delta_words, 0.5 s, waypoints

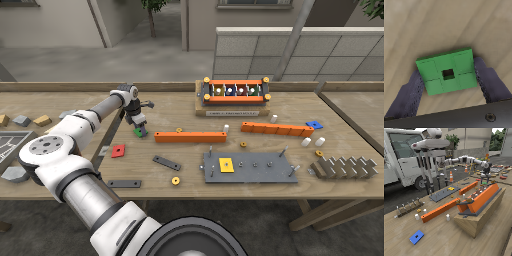R -266 559 539, 0 100 -1, 69 -1 -73, 63. Base. Head 0 45. Camera 573, 0 71 71, 100 0 0

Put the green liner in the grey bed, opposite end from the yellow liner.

R right 70 up 65 near 24 cw 6 close 5 B500500500
